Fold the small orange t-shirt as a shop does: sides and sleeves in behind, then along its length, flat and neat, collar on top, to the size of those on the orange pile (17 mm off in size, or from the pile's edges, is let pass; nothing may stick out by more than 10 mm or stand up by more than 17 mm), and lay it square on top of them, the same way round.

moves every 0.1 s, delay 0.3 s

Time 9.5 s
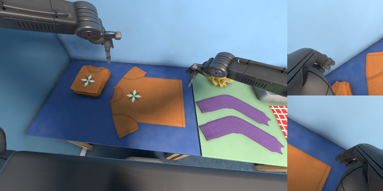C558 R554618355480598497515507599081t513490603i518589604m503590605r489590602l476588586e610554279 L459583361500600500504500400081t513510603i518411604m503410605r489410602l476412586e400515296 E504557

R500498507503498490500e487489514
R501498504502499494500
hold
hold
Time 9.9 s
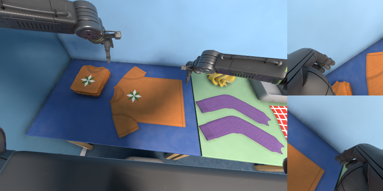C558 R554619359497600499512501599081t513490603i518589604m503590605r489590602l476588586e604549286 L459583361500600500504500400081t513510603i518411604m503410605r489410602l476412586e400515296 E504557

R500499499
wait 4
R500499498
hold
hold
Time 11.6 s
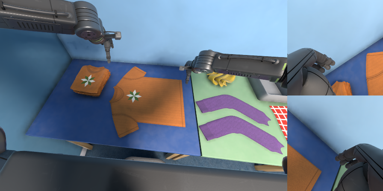C557 R554619360500600500512500599081t513491604i518588605m503588605r490589602l476587586e603548287 L459584361500600500504500400081t513509604i518412605m503412605r490411602l476413586e400517297 E504557

R500516503t500512500i500493499m500488500r500488500l500491502 L499538510501503500500t500488500i500511500m500512500r500512500l501508502
R500517503t500505500i500490500m500495500r500495500l500492501 L499541510501503500500t500495500i500502500m500502500r500507500l500507501e502532513
R501517503t500505500i500496500m500495500r500495500l500494500 L500544511501503500500t501482498i500509499m500505499r500505500l500507500e503534513
R501518503i500495500m500497500l500497500 L500546511500503500500t500497500i500503500m500504500
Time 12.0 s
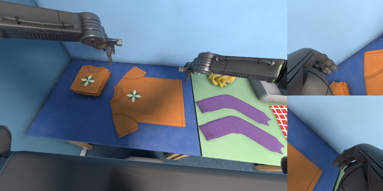C558 R554623361500600500512500599055t513507605i518575606m503573605r490573602l477576591e602550288 L459593363500600499502499400053t513493605i518429606m503427605r490427602l477424591e399525301 E504557

R500519504t500509499 L499548512500504499500t500489498i500507499m500506499l500502500
R500520503t500501500i500498500 L499548512500504499500t499506500i500499500m500502500
R500520504i500499500 L499548512501504500500
R500519503 L499547511501504500500e514527512
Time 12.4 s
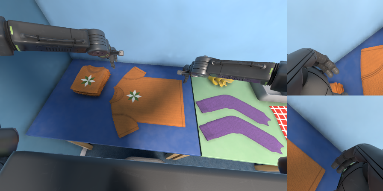C558 R554628362500600500512500599042t513513605i518567606m503567605r490567602l477568592e600553290 L459607367500600500498500400035t513482604i518436605m503433605r490433602l477432591e400535304 E504557

R501519503 L500546511501504500500e516525512
R500518503 L500544511500504500500
R501517503 L500542511500503500500
R500516503 L499540510500503500500
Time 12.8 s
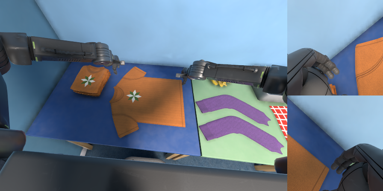C558 R554634363500600500512500599040t513514605i517566606m503566605r490566602l477568592e598557291 L459622371500600500494500400039t512487604i518435605m503435605r490433602l477432592e404544308 E504557

R500515503 L499536509501503500500
R500513503 L500532507
R500511502 L500527506501502500500
L500519504
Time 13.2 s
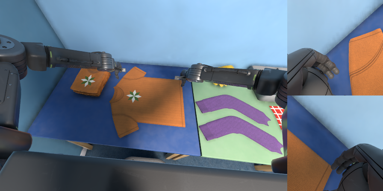C558 R554640365500600500512500599040t513513605i517566606m503566605r490566602l477568592e596560292 L459635375500600499490499400040t512487604i518435605m503435605r490433602l477432592e408551310 E504557

hold
hold
hold
hold
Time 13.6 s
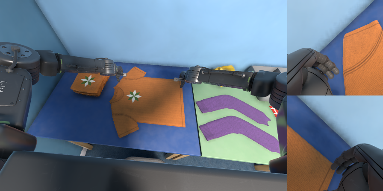C558 R554644366500600500512500599040t513513605i517566606m503566605r490566602l477568592e595562292 L459643377500600500488500401040t512487604i518435605m503435605r490433602l477432592e411556311 E504557

hold
hold
L500498498
hold
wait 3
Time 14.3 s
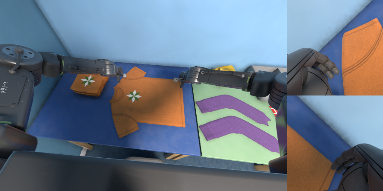C558 R554644366500600500512500599040t513513605i517566606m503566605r490566602l477568592e595562292 L459644377500600500488500401040t512487604i518435605m503435605r490433602l477432592e410557311 E504557

R500505498 L500505498
R499510497e495504503 L500510497
R499515497 L500515496
R498516497 L500516496e507509502
R498517497 L500517495
R498516496 L500516496
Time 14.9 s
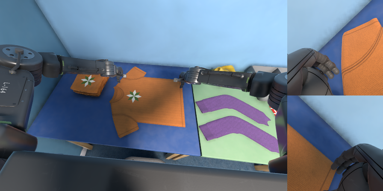C558 R554645365500600500512500599040t513513605i517566606m503566605r490566602l477568592e594563293 L459645377500600500488500401040t512487604i518435605m503435605r490433602l477432592e411558311 E504557

R499513497 L499513496
R499509498 L500510497
R500506499 L500506498
R500504499 L500504499
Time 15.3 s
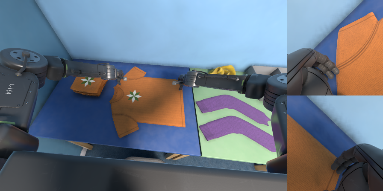C558 R554651365500600500512500599040t513513605i517566606m503566605r490566602l477568592e593566293 L459650376500600500488500401040t512487604i518435605m503435605r490433602l477432592e412561311 E504557

R500504499 L500504499
R500503499 L500504499
R500502499
hold
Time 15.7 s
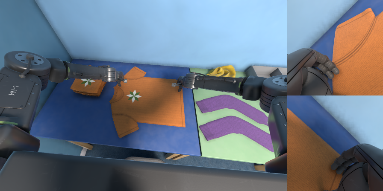C558 R553653365500600500512500599040t513513605i517566606m503566605r490566602l477568592e592567293 L459653375500600500488500401040t512487604i518435605m503435605r490433602l477432592e413562311 E504557

Li500499500
R500501499 Lt501500501
Rt500499500
hold
